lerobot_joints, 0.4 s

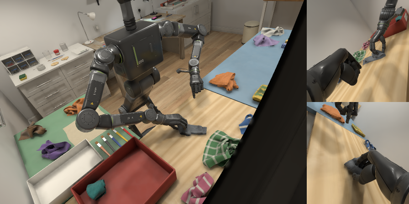R joints 51 52 -98 115 -1 -20 59, 350 -69 822, 18 26 -95, 54 78 32, 28, tips 15 26 124, 21 69 125, 4 69 125, -12 68 122, -28 70 110. L joints 15 70 -63 131 -43 -14 89, 313 124 903, 37 -41 -83, -56 61 -56, 0, tips 21 -44 80, 17 -48 125, 6 -44 74, -10 -40 66, -22 -38 60. Torso joints 359. Base. Camera 843 -561 1619, -63 44 -64, 68 72 -17
{"right_j1.pos": 51.1, "right_j2.pos": 52.1, "right_j3.pos": -98.3, "right_j4.pos": 115.3, "right_j5.pos": -1.1, "right_j6.pos": -20.0, "right_j7.pos": 58.5, "right_grip.pos": 29, "right_thumb_x.pos": 15.3, "right_thumb_y.pos": 26.3, "right_thumb_z.pos": 123.7, "right_index_x.pos": 21.0, "right_index_y.pos": 69.2, "right_index_z.pos": 125.1, "right_middle_x.pos": 3.8, "right_middle_y.pos": 69.4, "right_middle_z.pos": 125.2, "right_ring_x.pos": -12.3, "right_ring_y.pos": 68.1, "right_ring_z.pos": 121.6, "right_little_x.pos": -27.6, "right_little_y.pos": 69.9, "right_little_z.pos": 109.5, "left_j1.pos": 14.6, "left_j2.pos": 69.7, "left_j3.pos": -63.3, "left_j4.pos": 130.5, "left_j5.pos": -43.1, "left_j6.pos": -14.3, "left_j7.pos": 89.5, "left_grip.pos": 0, "left_thumb_x.pos": 20.8, "left_thumb_y.pos": -44.3, "left_thumb_z.pos": 80.1, "left_index_x.pos": 17.1, "left_index_y.pos": -48.4, "left_index_z.pos": 124.7, "left_middle_x.pos": 6.2, "left_middle_y.pos": -43.6, "left_middle_z.pos": 74.1, "left_ring_x.pos": -10.0, "left_ring_y.pos": -40.1, "left_ring_z.pos": 66.4, "left_little_x.pos": -21.8, "left_little_y.pos": -38.3, "left_little_z.pos": 59.6, "t1.pos": 358.9, "forward.pos": 0.0, "left.pos": 0.0, "turn_left.pos": 0.0}

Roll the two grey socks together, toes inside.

{"right_j1.pos": 45.2, "right_j2.pos": 52.5, "right_j3.pos": -92.7, "right_j4.pos": 114.4, "right_j5.pos": -6.6, "right_j6.pos": -17.5, "right_j7.pos": 60.2, "right_grip.pos": 8, "right_thumb_x.pos": 16.3, "right_thumb_y.pos": 40.7, "right_thumb_z.pos": 120.8, "right_index_x.pos": 21.0, "right_index_y.pos": 61.5, "right_index_z.pos": 123.6, "right_middle_x.pos": 3.8, "right_middle_y.pos": 65.2, "right_middle_z.pos": 124.2, "right_ring_x.pos": -12.3, "right_ring_y.pos": 64.5, "right_ring_z.pos": 121.6, "right_little_x.pos": -27.7, "right_little_y.pos": 66.0, "right_little_z.pos": 109.5, "left_j1.pos": 14.6, "left_j2.pos": 69.7, "left_j3.pos": -63.3, "left_j4.pos": 130.6, "left_j5.pos": -43.1, "left_j6.pos": -14.3, "left_j7.pos": 89.5, "left_grip.pos": 0, "left_thumb_x.pos": 20.7, "left_thumb_y.pos": -44.4, "left_thumb_z.pos": 80.1, "left_index_x.pos": 16.4, "left_index_y.pos": -49.0, "left_index_z.pos": 125.1, "left_middle_x.pos": 6.1, "left_middle_y.pos": -43.6, "left_middle_z.pos": 74.0, "left_ring_x.pos": -10.0, "left_ring_y.pos": -40.5, "left_ring_z.pos": 66.9, "left_little_x.pos": -21.7, "left_little_y.pos": -38.4, "left_little_z.pos": 59.5, "t1.pos": 358.9, "forward.pos": -0.1, "left.pos": 0.0, "turn_left.pos": 0.0}
